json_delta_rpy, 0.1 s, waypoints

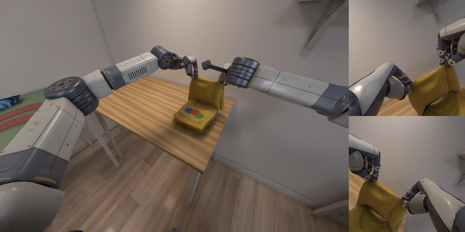R 684 -117 220, 52 7 -85, 84 -23 49, 1, tips 16 41 124, 22 54 127, 5 58 125, -12 49 121, -28 50 109. L 746 4 222, 32 -40 -86, -75 45 -49, 0, tips 16 -38 124, 22 -53 126, 6 -54 126, -13 -47 122, -28 -49 109. Base. Head 9 40. Camera 134 13 453, 76 12 -64, 16 -99 0

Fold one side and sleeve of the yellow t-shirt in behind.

{"right": {"position": {"x": -11.9, "y": 6.3, "z": -8.4}, "rotation": {"roll": 0.4, "pitch": 0.4, "yaw": -0.1}, "grip": 0.00, "thumb": {"thumb_x": 3.6, "thumb_y": 37.4, "thumb_z": -21.0}, "index": {"index_x": -3.5, "index_y": -26.2, "index_z": -12.1}, "middle": {"middle_x": 0.3, "middle_y": -8.6, "middle_z": -3.5}, "ring": {"ring_x": 0.4, "ring_y": 0.1, "ring_z": 0.7}, "little": {"little_x": 0.1, "little_y": 0.5, "little_z": 0.0}}, "left": {"position": {"x": -11.9, "y": 5.3, "z": -7.6}, "rotation": {"roll": 0.1, "pitch": -0.2, "yaw": -0.2}, "thumb": {"thumb_x": 4.3, "thumb_y": -37.5, "thumb_z": -20.4}, "index": {"index_x": -3.2, "index_y": 24.5, "index_z": -11.7}, "middle": {"middle_x": -0.6, "middle_y": 11.4, "middle_z": -6.0}, "ring": {"ring_x": 0.0, "ring_y": -0.8, "ring_z": 0.0}, "little": {"little_x": 0.4, "little_y": -0.5, "little_z": -0.1}}, "head": {"pan": -0.7, "tilt": -0.2}}
